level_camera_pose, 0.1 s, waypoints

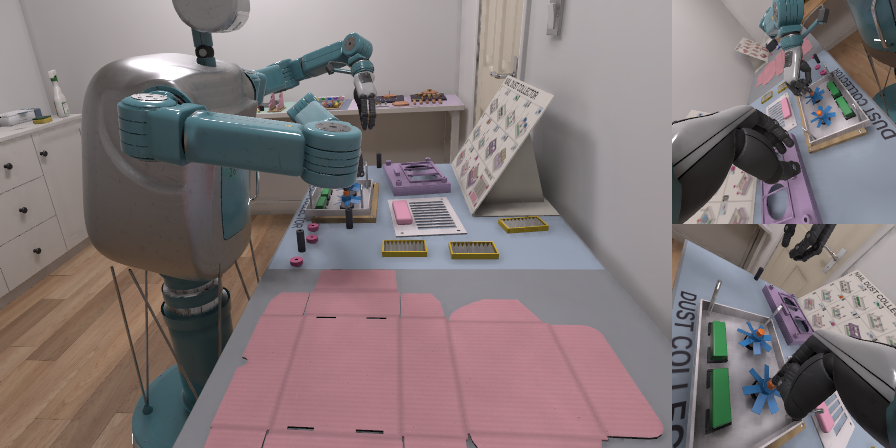R 6 356 1075, 2 100 2, 78 -2 62, 0, tips 21 43 80, 18 44 123, 7 43 75. L 68 251 1305, 1 100 0, -23 0 97, 22, tips 15 -28 125, 24 -66 126, 7 -66 125. Base. Camera 418, -2 39 92, 100 6 0
R502589519502600502578498562000t500500500i500500500m500500500 L517563576501600500477500597022t500500500i500500500m500500500 B500500500

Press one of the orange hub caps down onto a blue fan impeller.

R501585518500600500578500562000t500501500i497512504 L517563576500600500477500597022
